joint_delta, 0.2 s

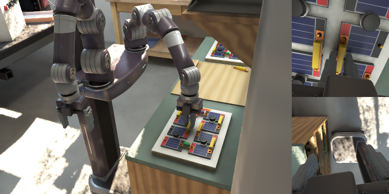R joints 80 -8 31 127 0 31 -1, 102 -423 158, 0 1 -100, -99 -17 0, 94. L joints -41 52 19 59 1 47 -50, 453 -160 53, 3 -4 -100, -100 2 -3, 18. Torso joints 726. Base. Camera 681 -1011 782, -37 75 -56, 91 40 -7

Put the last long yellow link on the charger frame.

L500496499502500502500508 B500500500
